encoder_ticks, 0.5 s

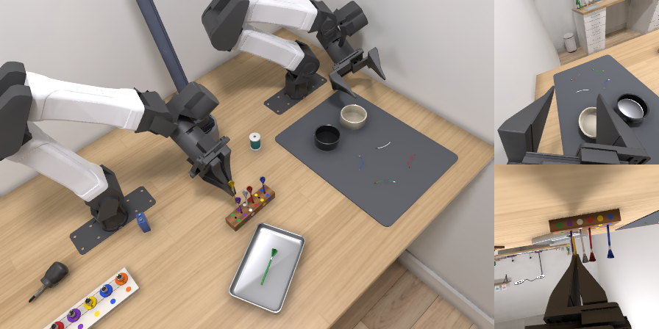R joints 77 -17 145 20 147 51, 236 -78 77, 88 11 -46, -13 99 -2, 3. L joints -67 -54 166 40 25 94, 262 332 130, 91 -18 -37, -33 -85 -40, 75. Camera 630 -301 761, -49 35 -80, 65 75 -8
2928,1849,3694,2276,3716,2632,3,1287,1439,3941,2498,2330,3120,75

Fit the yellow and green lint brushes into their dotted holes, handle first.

2892,1907,3679,2110,3595,2463,0,1287,1439,3941,2498,2330,3120,75
